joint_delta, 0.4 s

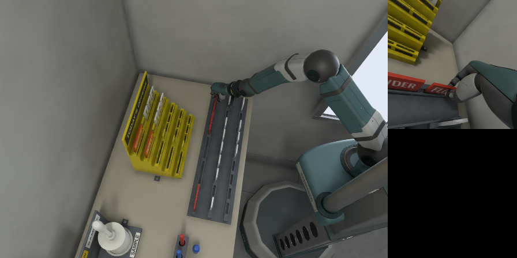R joints -37 51 101 -14 0, 545 384 39, 6 5 -100, 80 59 8, 0, tips 15 37 124, 17 55 126, 6 43 70. Torso joints 703. Base. Camera -200 691 1245, 45 -13 -88, -22 -98 3

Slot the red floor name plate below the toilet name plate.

R494430526539501500t502509497i501490496m500500496 B500500500
